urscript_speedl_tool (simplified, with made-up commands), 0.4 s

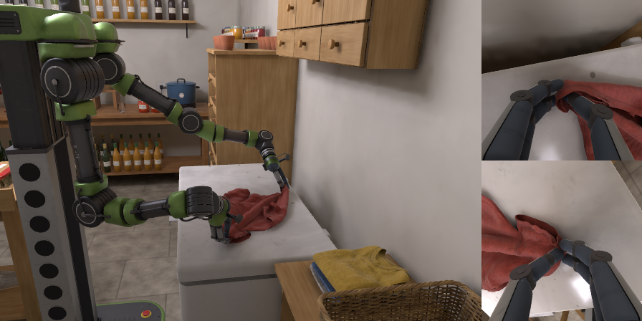R -45 602 991, 15 94 30, -42 34 -84, 0, tips 0 -5 146, 12 5 147, -12 6 147. L 197 598 1390, 46 85 -28, -20 -20 -96, 0, tips 0 5 146, 12 -6 147, -12 -4 147. Base. Camera 1484, 0 32 95, 100 -1 0

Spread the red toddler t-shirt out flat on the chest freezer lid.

right: speedl(in_tool([-0.011, 0.032, -0.006, 0.00, 0.02, 0.06]), a=5)
right: rq_move(255)
right: set_thumb([0.000, 0.000, 0.000])
right: set_index([0.000, 0.000, 0.000])
right: set_middle([0.000, 0.000, 0.000])
left: speedl(in_tool([0.000, 0.000, 0.000, 0.00, 0.00, 0.00]), a=5)
left: rq_move(254)
left: set_thumb([0.000, 0.000, 0.000])
left: set_index([0.000, 0.000, 0.000])
left: set_middle([0.000, 0.000, 0.000])
set_base([0.000, 0.000, 0.000])
